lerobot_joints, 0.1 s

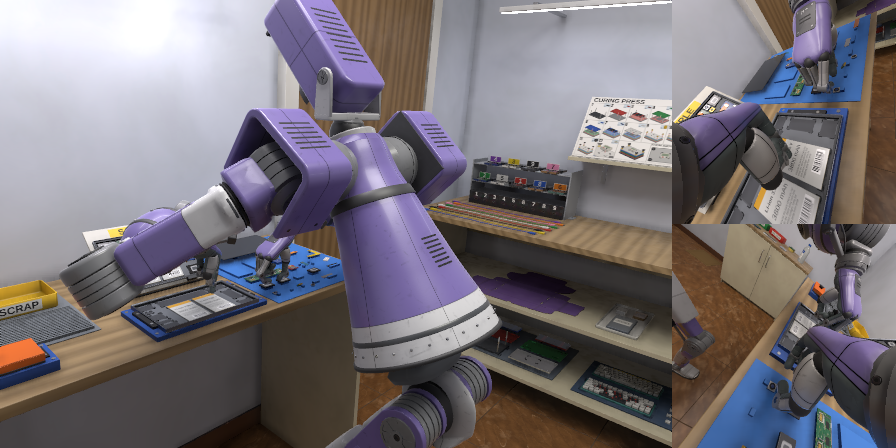R joints 70 49 -63 120 79 -63 -34, 370 -63 835, 0 1 -100, -3 100 1, 10, tips 17 29 106, 18 65 107, 6 43 74, -10 40 66. L joints 61 55 -54 131 46 -63 22, 404 103 853, 0 0 -100, -71 70 0, 0, tips 21 -44 80, 17 -47 124, 7 -43 74, -10 -40 66. Torso joints 414. Base. Camera -536 728 1316, 64 -72 -25, -74 -67 5
{"right_j1.pos": 70.1, "right_j2.pos": 49.0, "right_j3.pos": -62.5, "right_j4.pos": 119.5, "right_j5.pos": 79.1, "right_j6.pos": -62.5, "right_j7.pos": -33.8, "right_grip.pos": 11, "right_thumb_x.pos": 17.0, "right_thumb_y.pos": 29.0, "right_thumb_z.pos": 106.3, "right_index_x.pos": 17.7, "right_index_y.pos": 65.1, "right_index_z.pos": 107.4, "right_middle_x.pos": 6.1, "right_middle_y.pos": 43.4, "right_middle_z.pos": 74.4, "right_ring_x.pos": -10.1, "right_ring_y.pos": 40.1, "right_ring_z.pos": 65.7, "left_j1.pos": 61.4, "left_j2.pos": 55.1, "left_j3.pos": -54.4, "left_j4.pos": 131.4, "left_j5.pos": 46.3, "left_j6.pos": -63.4, "left_j7.pos": 21.6, "left_grip.pos": 0, "left_thumb_x.pos": 20.9, "left_thumb_y.pos": -43.9, "left_thumb_z.pos": 80.3, "left_index_x.pos": 17.4, "left_index_y.pos": -46.8, "left_index_z.pos": 124.2, "left_middle_x.pos": 6.6, "left_middle_y.pos": -43.3, "left_middle_z.pos": 73.9, "left_ring_x.pos": -9.7, "left_ring_y.pos": -39.9, "left_ring_z.pos": 66.1, "t1.pos": 414.1, "forward.pos": 0.0, "left.pos": 0.0, "turn_left.pos": 0.0}

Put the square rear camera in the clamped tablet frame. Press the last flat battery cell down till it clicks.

{"right_j1.pos": 69.7, "right_j2.pos": 49.8, "right_j3.pos": -62.3, "right_j4.pos": 119.7, "right_j5.pos": 79.6, "right_j6.pos": -62.3, "right_j7.pos": -34.5, "right_grip.pos": 11, "right_thumb_x.pos": 17.1, "right_thumb_y.pos": 29.1, "right_thumb_z.pos": 106.3, "right_index_x.pos": 16.9, "right_index_y.pos": 65.1, "right_index_z.pos": 107.4, "right_middle_x.pos": 6.0, "right_middle_y.pos": 43.4, "right_middle_z.pos": 74.5, "right_ring_x.pos": -10.1, "right_ring_y.pos": 40.1, "right_ring_z.pos": 65.6, "left_j1.pos": 61.4, "left_j2.pos": 55.1, "left_j3.pos": -54.4, "left_j4.pos": 131.4, "left_j5.pos": 46.3, "left_j6.pos": -63.4, "left_j7.pos": 21.6, "left_grip.pos": 0, "left_thumb_x.pos": 21.8, "left_thumb_y.pos": -44.3, "left_thumb_z.pos": 80.4, "left_index_x.pos": 16.9, "left_index_y.pos": -47.6, "left_index_z.pos": 124.7, "left_middle_x.pos": 6.6, "left_middle_y.pos": -43.3, "left_middle_z.pos": 73.8, "left_ring_x.pos": -9.4, "left_ring_y.pos": -40.6, "left_ring_z.pos": 66.3, "t1.pos": 414.1, "forward.pos": 0.0, "left.pos": -0.1, "turn_left.pos": 0.0}
